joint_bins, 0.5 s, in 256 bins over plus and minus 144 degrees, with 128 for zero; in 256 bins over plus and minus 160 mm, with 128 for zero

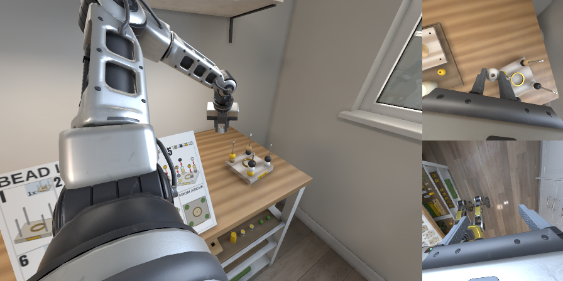R joints 6 138 21 91 -38 109 -163, 305 -352 446, 0 0 -100, 0 -100 0, 110. L joints -7 133 -21 101 -72 49 67, 388 563 197, 20 35 -91, 86 -51 -1, 27. Torso joints 367. Base. Head 62 30. Camera 83 80 466, 41 77 -50, 88 -47 0

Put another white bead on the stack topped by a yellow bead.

128 128 128 128 128 128 128 255 118 129 136 125 127 126 130 27 128 128 128 128 128 128
